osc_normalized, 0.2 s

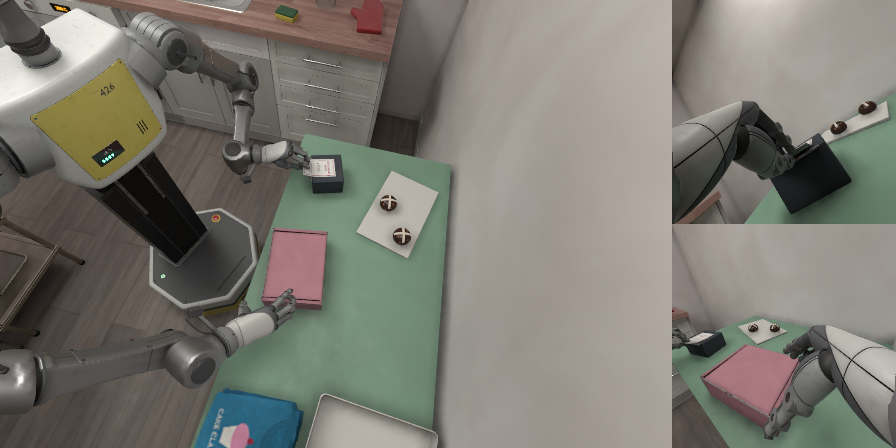R 613 -102 159, -32 57 -76, 78 61 13, 104, tips 9 -10 133, 25 112 135, 6 112 135, -12 113 131. L 427 346 93, 62 45 -64, -51 -38 -77, 0, tips 17 -42 134, 26 -57 135, 7 -57 134, -11 -43 69. Base. Camera 829 -201 976, -19 41 -89, 85 52 6

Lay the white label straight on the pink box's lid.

[0.000, 0.002, 0.000, 0.000, 0.000, 0.000, -1.00, 0.000, 0.000, 0.000, 0.000, 0.000, 0.000, 0.000, 0.000, 0.000, 0.000, 0.000, 0.000, -0.002, 0.000, 0.018, 0.000, 0.000, 0.000, 1.00, 0.000, 0.000, 0.000, 0.000, 0.000, 0.000, 0.000, 0.000, 0.000, 0.000, 0.000, -0.018, 0.000, 0.000, 0.000]
